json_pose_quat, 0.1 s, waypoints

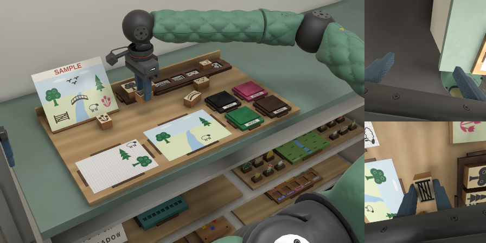R 758 206 94, 0 0 -100, 98 20 0, 29. L 552 647 149, 0 0 -100, 0 -100 0, 110. Base. Camera -177 513 719, 73 -33 -60, -42 -91 -1
{"right": {"position": [0.758, 0.206, 0.094], "rotation": [0.001, 0.631, 0.776, 0.002], "gripper": 0.029}, "left": {"position": [0.552, 0.647, 0.149], "rotation": [0.000, 1.000, 0.001, 0.000], "gripper": 0.110}, "base": [0.000, 0.000, 0.000]}

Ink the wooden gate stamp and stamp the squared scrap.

{"right": {"position": [0.724, 0.110, 0.094], "rotation": [-0.001, 0.631, 0.776, 0.001], "gripper": 0.000}, "left": {"position": [0.553, 0.646, 0.150]}, "base": [0.000, 0.001, 0.000]}
